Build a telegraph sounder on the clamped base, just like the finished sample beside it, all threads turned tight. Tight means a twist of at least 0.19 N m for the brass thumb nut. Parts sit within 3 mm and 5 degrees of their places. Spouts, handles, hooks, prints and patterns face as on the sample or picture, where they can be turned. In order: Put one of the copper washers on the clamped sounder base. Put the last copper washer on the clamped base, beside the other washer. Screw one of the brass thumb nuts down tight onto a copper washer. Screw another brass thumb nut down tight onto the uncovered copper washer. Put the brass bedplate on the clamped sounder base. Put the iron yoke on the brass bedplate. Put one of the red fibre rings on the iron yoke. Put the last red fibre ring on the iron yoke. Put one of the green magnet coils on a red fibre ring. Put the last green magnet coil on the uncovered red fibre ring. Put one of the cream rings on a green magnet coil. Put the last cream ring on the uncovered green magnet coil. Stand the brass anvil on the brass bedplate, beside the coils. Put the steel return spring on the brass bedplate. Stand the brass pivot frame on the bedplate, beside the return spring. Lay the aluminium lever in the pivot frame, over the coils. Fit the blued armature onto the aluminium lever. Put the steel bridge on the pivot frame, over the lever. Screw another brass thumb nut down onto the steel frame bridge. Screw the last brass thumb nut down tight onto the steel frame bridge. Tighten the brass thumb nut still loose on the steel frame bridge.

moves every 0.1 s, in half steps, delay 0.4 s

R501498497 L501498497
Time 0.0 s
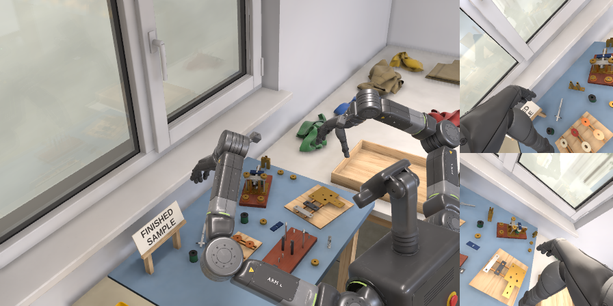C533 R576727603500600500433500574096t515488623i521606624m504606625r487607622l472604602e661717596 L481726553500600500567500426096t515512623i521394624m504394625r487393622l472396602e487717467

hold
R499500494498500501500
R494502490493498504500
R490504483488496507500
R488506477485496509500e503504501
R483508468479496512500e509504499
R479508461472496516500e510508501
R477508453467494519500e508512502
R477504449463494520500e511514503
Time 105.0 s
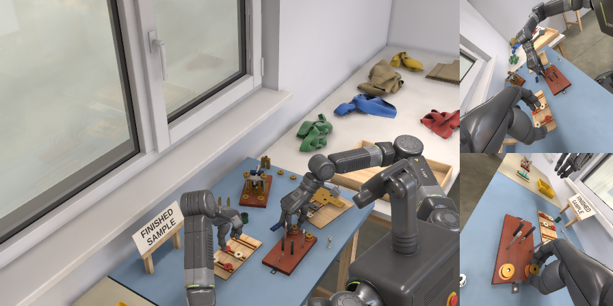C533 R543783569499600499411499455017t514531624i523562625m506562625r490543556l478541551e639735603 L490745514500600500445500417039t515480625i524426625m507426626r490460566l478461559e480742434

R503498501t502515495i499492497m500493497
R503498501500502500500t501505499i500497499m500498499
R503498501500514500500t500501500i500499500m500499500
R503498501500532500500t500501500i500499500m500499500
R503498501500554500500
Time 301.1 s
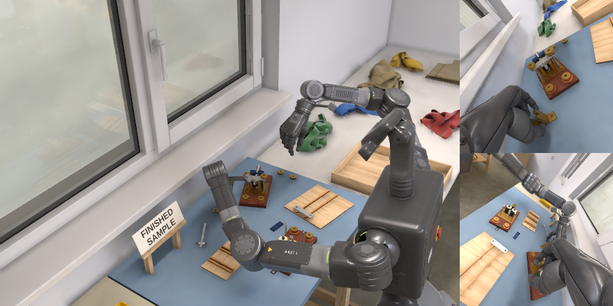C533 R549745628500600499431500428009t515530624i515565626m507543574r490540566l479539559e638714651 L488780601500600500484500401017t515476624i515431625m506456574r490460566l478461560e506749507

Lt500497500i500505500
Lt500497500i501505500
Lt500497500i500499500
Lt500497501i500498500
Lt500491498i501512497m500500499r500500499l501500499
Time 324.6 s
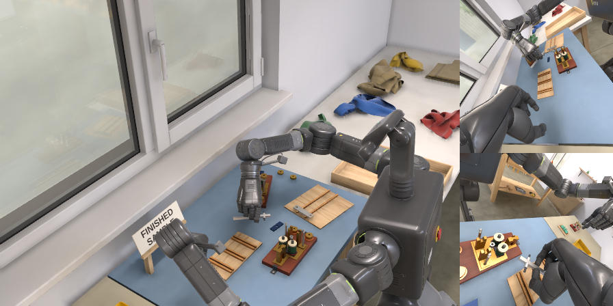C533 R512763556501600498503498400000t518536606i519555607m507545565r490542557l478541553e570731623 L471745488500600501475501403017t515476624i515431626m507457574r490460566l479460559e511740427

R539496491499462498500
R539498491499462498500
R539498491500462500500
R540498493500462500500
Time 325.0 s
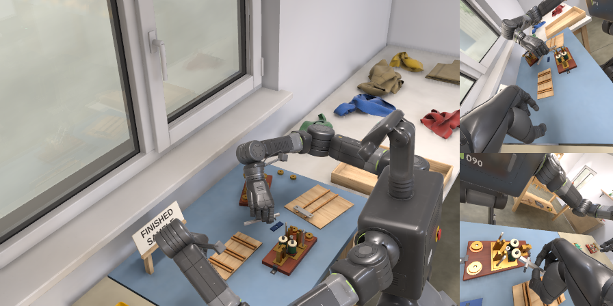C533 R521762553501600497534497406000t518536606i519555607m507545565r490542557l478541553e569732622 L471745488500600501475501403017t515476624i515431626m507457574r490460566l479460559e511740427

R540498493500462500500
R539502491499462498500e489500486
R539506491499462498500e490494487
R533520492500468500500e495492491
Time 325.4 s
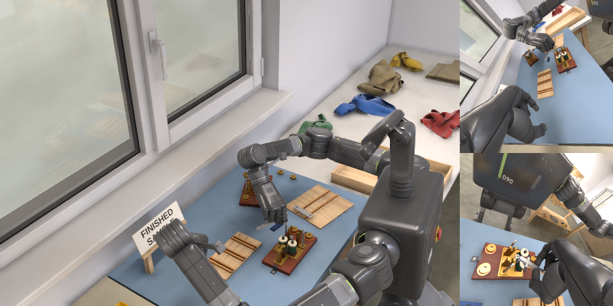C533 R529762552502600498559497419000t518536606i519555607m507545565r490542557l478541553e567733619 L471745488500600501475501403017t515476624i515431626m507457574r490460566l479460559e511740427

R525536495500476500500e497500495
R517542497500486500500e498512497
R509534499e499518498
R503518501e499510498
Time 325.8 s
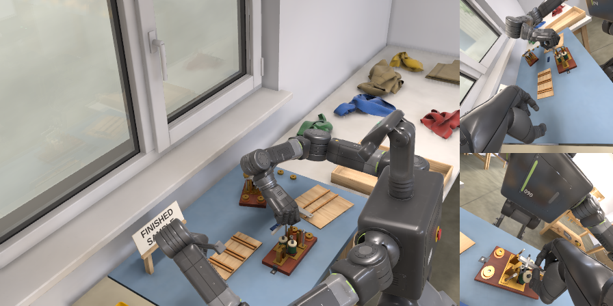C533 R536764550503600498576496435000t518536606i519555607m507545565r490542557l478541553e565732617 L471745488500600501475501403017t515476624i515431626m507457574r490460566l479460559e511740427

R503506501
R503500501500500500500
L503496501
hold
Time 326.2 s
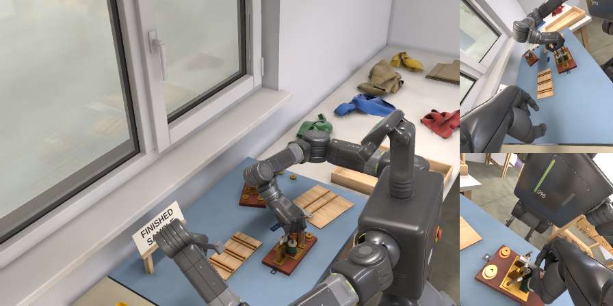C533 R538772549503600498582496442000t518536606i519555607m507545565r490542557l478541553e565735617 L471745488500600501475501403017t515476624i515431626m507457574r490460566l479460559e511740427

hold
hold
hold
Rt501503500i500496498
hold
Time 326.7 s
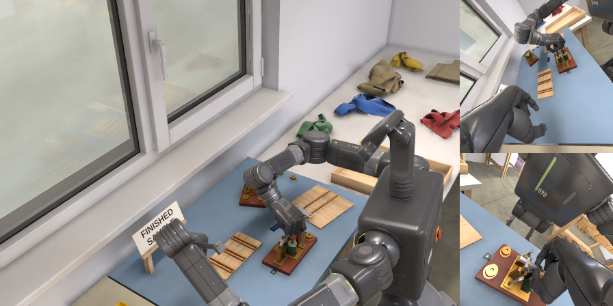C533 R538772549504600498582496442000t518536606i519555607m507545565r490542557l478541553e565735617 L471745488500600501475501403017t515476624i515431626m507457574r490460566l479460559e511740427

hold
hold
R503500501497502499500
R503500501496504498500
R502502499493506497500
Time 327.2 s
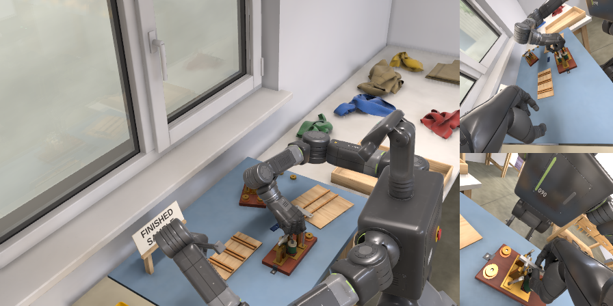C533 R538772549504600498582496442000t518536607i519555607m507545565r490542557l478541553e565735617 L471745488500600501475501403017t515476624i515431626m507457574r490460566l479460559e511740427

R502504499491506496500
R502506499491506496500
R503508501492504498500
R503510501
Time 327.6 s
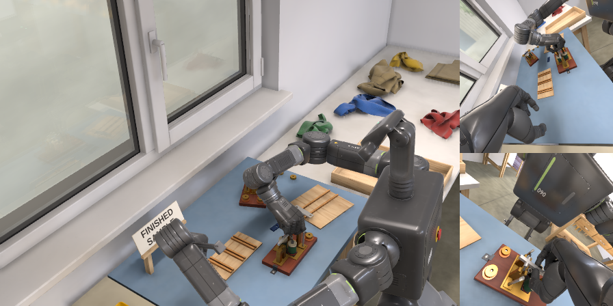C533 R538773549505600496580493441000t518536607i519555607m507545565r490542557l478541553e566736618 L471745488500600501475501403017t515476624i515431626m507457574r490460566l479460559e511740427

R503512501
R502512499
R503512501
R503506501
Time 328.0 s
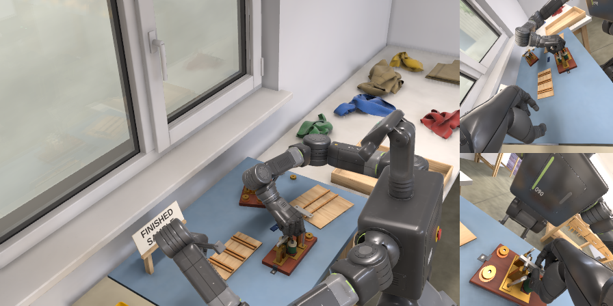C533 R538775549507599490578488439000t518536607i519555607m507545565r490542557l478541553e567739619 L471745488500600501475501403017t515476624i515431626m507457574r490460566l479460559e511740427

R503502501500502500500
R503498501
hold
Rt500502499i500497499
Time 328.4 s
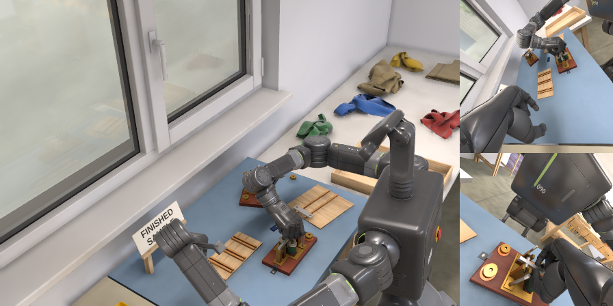C533 R538777548507599490578489439000t518536607i519555607m507545565r490542557l478541553e567741619 L471745488500600501475501403017t515476624i515431626m507457574r490460566l479460559e511740427

Rt500501500i500499500
Rt500499500i500501500
Rt500498500
Rt500498500i500502499
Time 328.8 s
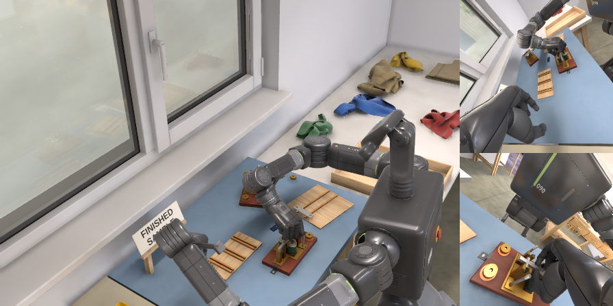C533 R538777548507599490578488438000t518536606i519555608m507545565r490542557l478541553e567741619 L471745488500600501475501403017t515476624i515431626m507457574r490460566l479460559e511740427

Rt500497501i499503500
Rt500496501i499504500
Rt500498499i499505500m500499504r500499504l500500502
Rt500499499m500500506
Ri500502500m500500506l500498505
Rm500500505r500500502
